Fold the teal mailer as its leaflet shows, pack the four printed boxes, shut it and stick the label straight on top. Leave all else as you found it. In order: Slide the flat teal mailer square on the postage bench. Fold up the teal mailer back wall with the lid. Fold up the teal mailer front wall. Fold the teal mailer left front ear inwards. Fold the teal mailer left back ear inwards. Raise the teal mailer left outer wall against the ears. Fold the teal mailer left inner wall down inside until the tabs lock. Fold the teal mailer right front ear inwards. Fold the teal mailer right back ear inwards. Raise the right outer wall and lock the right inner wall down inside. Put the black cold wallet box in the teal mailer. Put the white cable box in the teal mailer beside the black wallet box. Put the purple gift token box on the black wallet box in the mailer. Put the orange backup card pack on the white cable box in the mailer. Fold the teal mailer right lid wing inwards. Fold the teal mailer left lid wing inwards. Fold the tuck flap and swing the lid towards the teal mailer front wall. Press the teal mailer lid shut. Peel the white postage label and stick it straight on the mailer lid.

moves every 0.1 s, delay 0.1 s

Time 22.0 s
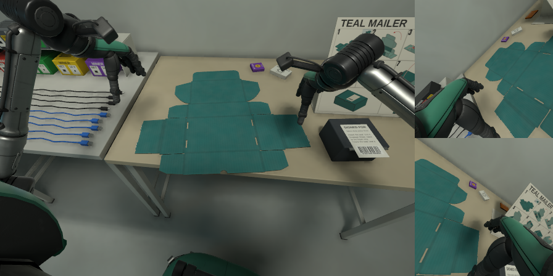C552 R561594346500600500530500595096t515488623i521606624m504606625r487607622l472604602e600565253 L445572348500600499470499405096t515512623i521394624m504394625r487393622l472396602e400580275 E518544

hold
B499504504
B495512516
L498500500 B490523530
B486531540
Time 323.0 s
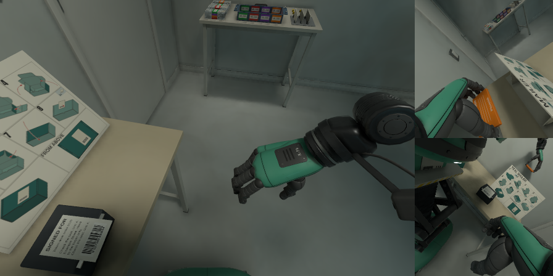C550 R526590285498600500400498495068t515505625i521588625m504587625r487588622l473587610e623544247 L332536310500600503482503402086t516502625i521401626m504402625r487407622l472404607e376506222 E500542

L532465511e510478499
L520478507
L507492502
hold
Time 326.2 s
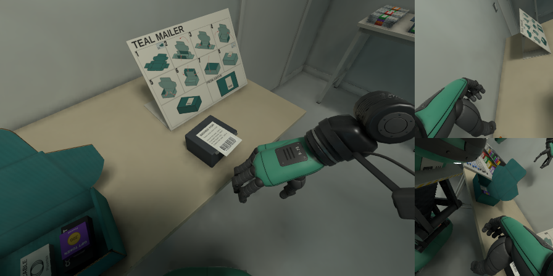C550 R526590285498600500400498495068t515505625i521588625m504588625r487588622l473586610e623544248 L341526313501600503482503402060t515490625i521410626m504420625r487418622l473417611e379500223 E500542

Lt500496500i500504500m500505500r500505500l499497498
Lt500496500i500504500m500505500r500505500l499497498
Lt500496500i500504500m500505500r500505500l499495498 B501499500
Lt500496500i500504500m500505500r500505500l499492498
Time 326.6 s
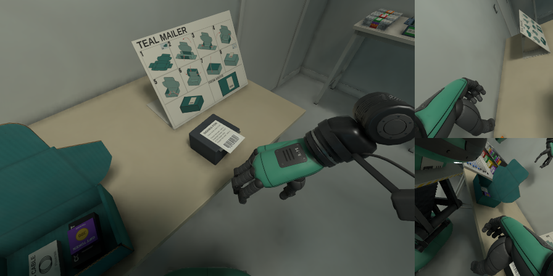C551 R526590284498600499400498495068t515505625i521588625m504588625r487588622l473586610e622544246 L341527313501600503482503402049t515485625i521415626m504426625r487424622l474418611e378500221 E500542

Lt500496500i500504500m500505500r500505500
Lt500496500i500505500m500505500r500505500
Lt500496500i500505500m500505500r500505500
Lt500496500i500505500m500505500r500505500
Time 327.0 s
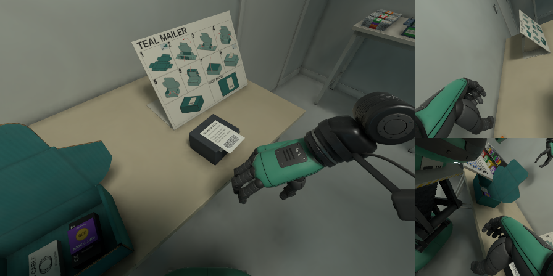C550 R526590285498600500400498495068t515505625i521588625m504588625r487588622l473586610e623544247 L341527313501600503483503402039t515480625i521421626m504433625r488431622l472410609e379500222 E500542

Lt500496500i500505500m500505500r500505500
Lt500496500i500505500m500505500r500505500
Lt500496500i500506500m500505500r500505500
Lt500496500i500506500m500505500r500505500
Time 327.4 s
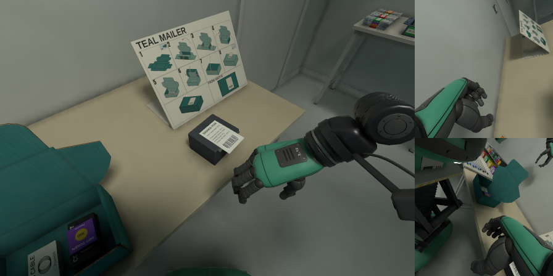C550 R526590285498600500400498495068t515505625i521588625m504588625r487588622l473586610e623544247 L341527313501600503482503402028t515476625i521427626m504439625r488437622l472410609e378500222 E500542

Lt500495500i500506500m500505500r500506500
Lt500495500i500506500m500505500r500506500
Lt500495500i500506500m500505500r500506500
Lt500496500i500506500m500506500r500506500
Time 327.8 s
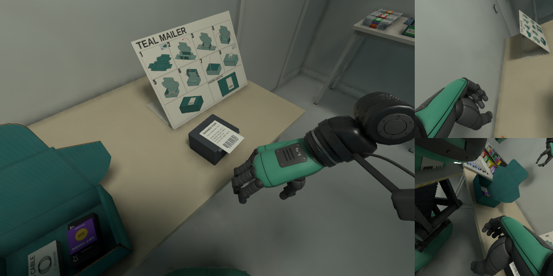C550 R526590285498600500400498495068t515505625i521588625m504588625r487588622l473586610e623544247 L341527313501600503482503402015t515470625i521435626m504445626r488444622l472410609e378500222 E500542

Lt500495500i500506500r500505500
Lt500495500i500506500
Lt500495500i500506500
Lt500495500i500506500
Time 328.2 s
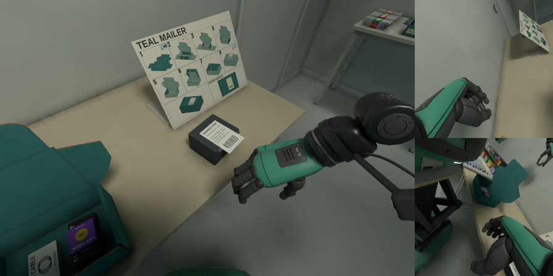C550 R526590285498600500400498495068t515505625i521588625m504588625r487588622l473586610e623544247 L341527313501600503482503402003t515464625i521442626m504450626r488449622l472410609e378500222 E500542

Lt500495500i500507500 B497505497
Lt500495500 B491513493
Lt500497499i500504499 B485522488
Lt500494498i500505498m500501499 B481528484
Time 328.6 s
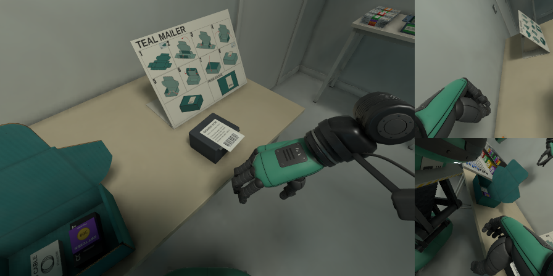C551 R526590284497600499400497495068t515505625i521588625m504588625r487588622l473586610e622544246 L341526313500600503482503402000t515460625i521448626m504450626r488449622l472410609e377500221 E500542

Lt501491497i500506498m500502499 B479531482
Lt500495499i500503499m500501500 B480530483
Lt500496499m500501500 B483525486
Lt500497499 B489517491
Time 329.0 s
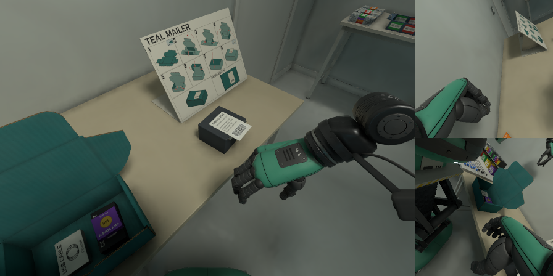C550 R527590285498600500400498495068t515505625i521588625m504588625r487588622l473586610e624544247 L341527313501600503483503402000t515458625i521448626m504450626r488449622l472410609e379500222 E500542

hold
hold
Lm500500499
hold
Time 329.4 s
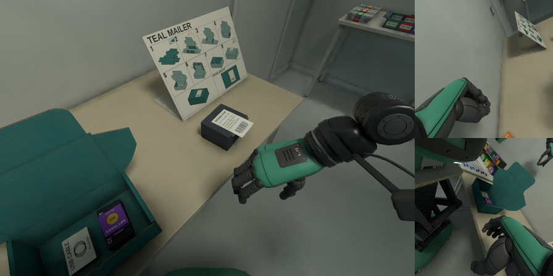C550 R526590284498600500400498495068t515505625i521588625m504588625r487588622l473586610e623544246 L341527313501600503482503402000t515459624i521448626m504450625r488449622l472410609e378500222 E500542

hold
Lm500501500
hold
hold
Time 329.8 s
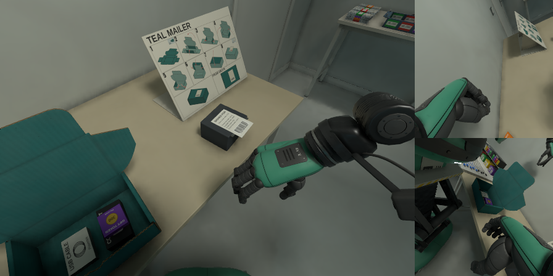C550 R526590285498600500400498495068t515505625i521588625m504588625r487588622l473586610e624544247 L341527313501600503483503402000t515459624i521448626m504450625r488449622l472410609e379500222 E500542

R501500500
hold
hold
hold
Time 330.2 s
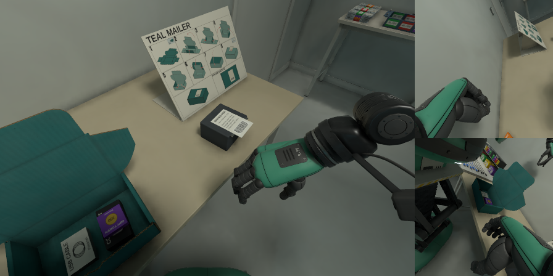C550 R526590284498600500400498495068t515505625i521588625m504588625r487588622l473586610e623544247 L341527313501600503482503402000t515459624i521448626m504450625r488449622l472410609e378500222 E500542

hold
hold
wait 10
L490519497500495501500
L480538494500491502500t500506501i500494501m500491502r499491502l500499499
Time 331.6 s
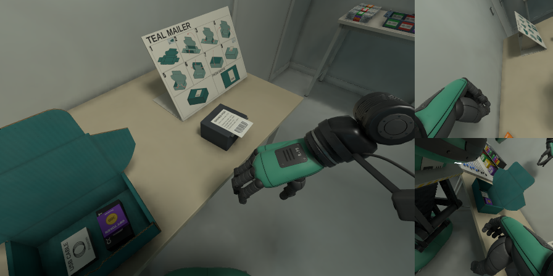C550 R526590284498600500400498495068t515505625i521588625m504588625r487588622l473586610e623544247 L339529313500600503485503401000t515459624i521448626m504450625r488449622l472410609e378501221 E500542

L476547493500489502500t500525502i501476503m500477503r499478502l500497499e496511486
L476546493500489502500t501535501i501466501m500461500r498463501e498506489
L477545492500488502500t500534499i500468498m500470499r500468498l501497499e498506492
L478545493500489502500i499479497l500496499e498507495
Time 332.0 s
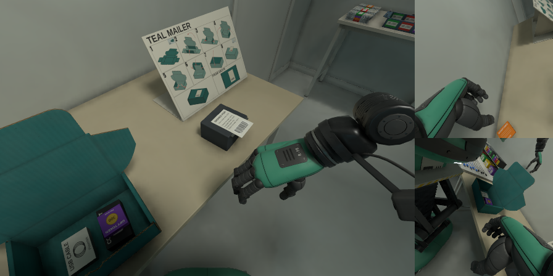C550 R526590285498600500400498495068t515505625i521588625m504588625r487588622l473586610e623544247 L329550310497600503502503400060t515491626i522416627m504415627r486415624l472407608e376506216 E500542

L478546493500489502500i499490498m500491498r501491498l500497499
L478545494500489502500m500495499
L480544495499491502500
R500500500 L483544497499493502500
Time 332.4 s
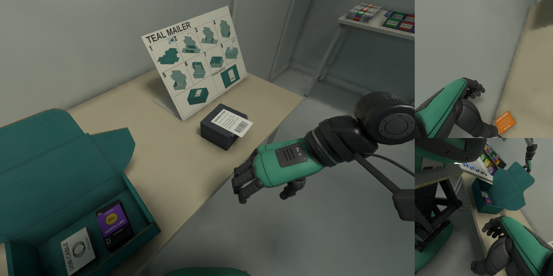C550 R526590284498600500400498495068t515505625i521588625m504588625r487588622l473586610e623544247 L320569307494600502517502401079t515500625i521406625m504407625r487406622l472405607e375510216 E500542

L487543499
L490542500500498501500
L492542501500498501500
L493542502
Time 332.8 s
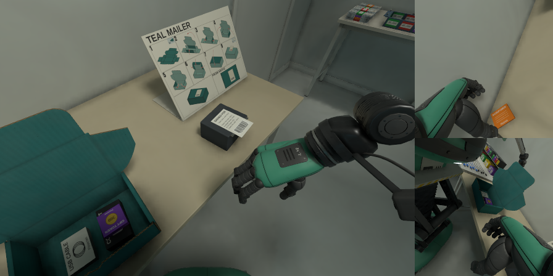C550 R526590284498600500400498495068t515505625i521588625m504588625r487588622l473586610e623544247 L315587307493600501521502402079t515501625i521406625m504407625r487406622l472405607e372518219 E500542

L493541502
L493541502
L493541503
L494539503
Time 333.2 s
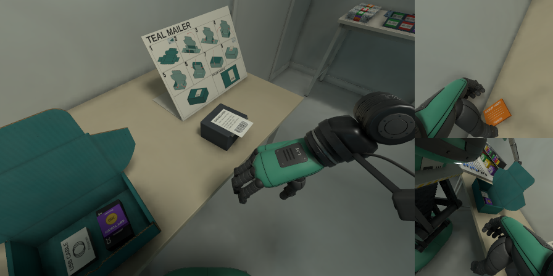C550 R526590284498600500400498495068t515505625i521588625m504588625r487588622l473586610e623544247 L312605308493600501521502402079t515501625i521406625m504407625r487406622l472405607e370528224 E500542

L497524501
L499508500
hold
hold
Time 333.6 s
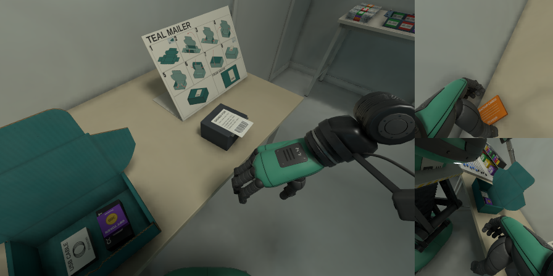C550 R526590284498600500400498495068t515505625i521588625m504588625r487588622l473586610e623544247 L311612308492600501521502402079t515501625i521406625m504407625r487406622l472405607e370532227 E500542

L498509502
L496519504500501500500
L496522504
L497519502
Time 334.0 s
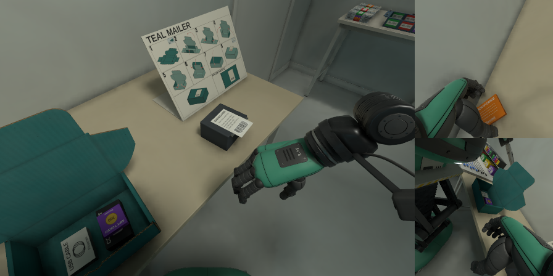C550 R526590284498600500400498495068t515505625i521588625m504588625r487588622l473586610e623544247 L310618309493600501520502402079t515501625i521406625m504407625r487406622l472405607e370538230 E500542

L499516501
L500514500
L500508500
hold
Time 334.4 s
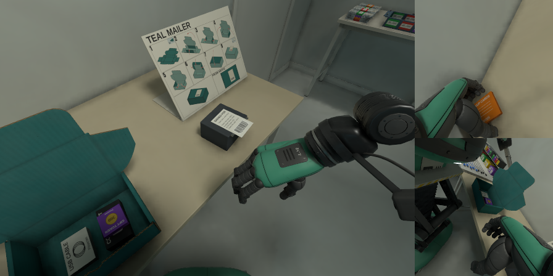C550 R526590284498600500400498495068t515505625i521588625m504588625r487588622l473586610e623544247 L310624310492600501520502402079t515501625i521406625m504407625r487406622l472405607e371542232 E500542

hold
Lt500498500i500503500m500503500r500503500l500502501
Lt500496500i500505500m500505500r500505500l501504502
Li500505500m500505500
Lt500496500i500505500m500505500r500505500l500504501
Lt500496500i500505500m500505500r500505500l500506501
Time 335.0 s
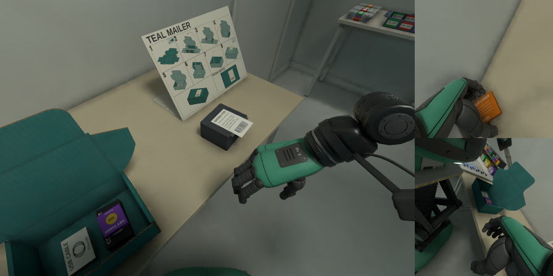C550 R526590284498600500400498495068t515505625i521588625m504588625r487588622l473586610e623544247 L310624310492600500520502402072t515498625i521411625m504411625r487411622l473409608e371542232 E500542

Lt500496500i500505500m500505500r500505500l500507501
Lt500495500i500505500m500505500r500505500l500506500
Lt500495500i500505500m500505500r500505500l500505500
Lt500495500i500505500m500505500r500505500l500504500
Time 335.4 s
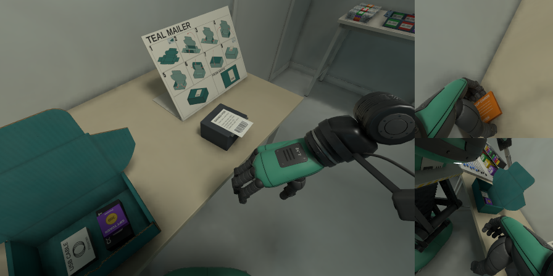C550 R526590284498600500400498495068t515505625i521588625m504588625r487588622l473586610e623544247 L310624310492600500520502402062t515495624i521418625m504418625r487417622l473417609e371542232 E500542

Lt500495500i500505500m500505500r500505500l500505500
Lt501495500i500505500m500505500r500505500l500505500
Lt501499500i500505500m500501500r500505500l500504500
Lt501494500i500502500r500505500l500503500
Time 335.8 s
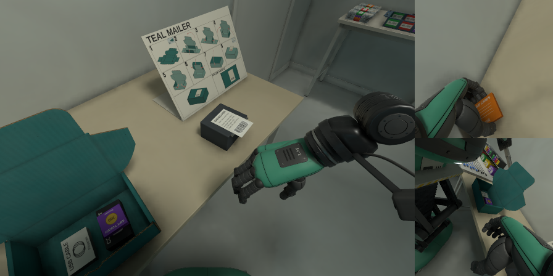C550 R526590284498600500400498495068t515505625i521588625m504588625r487588622l473586610e623544247 L310623310492600500520502402055t514493624i521423626m504422626r487423622l472423609e371542232 E500542

L500501500t501488500i500504499m500502499
Lt501482499i500506499m500504499
Lt501483499
L500501501t501483499i500508499m500505499l500501500
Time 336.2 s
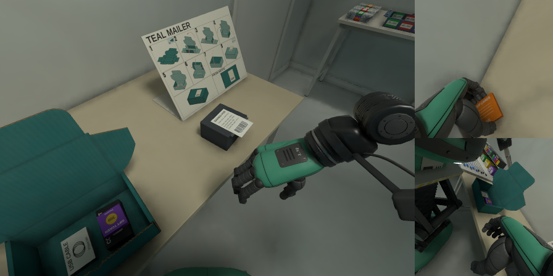C550 R526590284498600500400498495068t515505625i521588625m504588625r487588622l473586610e623544247 L310623309492600500520502402054t515491624i521423625m504422625r487426622l472425609e371542232 E500542

Le501506497
Lt500483499r501503499l500501500
L499501499
Le501507497
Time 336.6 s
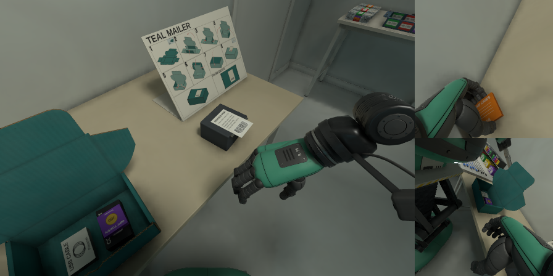C550 R526590285498600500400498495068t515505625i521588625m504588625r487588622l473586610e623544247 L310624310492600500521502402053t515491625i521423625m504423625r488426621l472426609e371543232 E500542

Lr500501500
L500501500e501509496
L500500501501501500500e502512495
Le502513496
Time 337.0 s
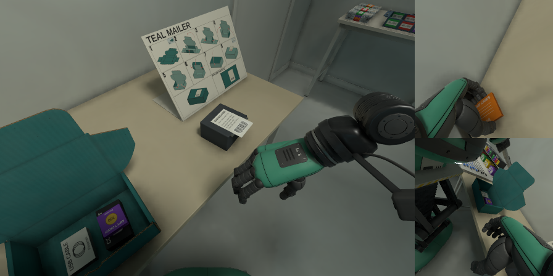C550 R526590284498600500400498495068t515505625i521588625m504588625r487588622l473586610e623544247 L310624310492600501520502402053t515491625i521423625m504422625r488427621l472426609e371547230 E500542

Le503513496
Le503515497
Le504517498
Le505518498
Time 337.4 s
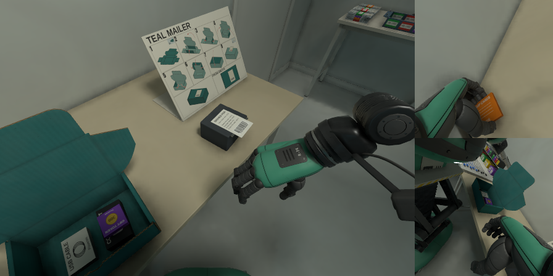C550 R526590285498600500400498495068t515505625i521588625m504588625r487588622l473586610e623544247 L310624310493600501520503402053t515491625i521423625m504422625r488427621l472426609e373553229 E500542

L499500500e505518500
Le506519501
L500500500500500500500e507520502
L501492499e506515500
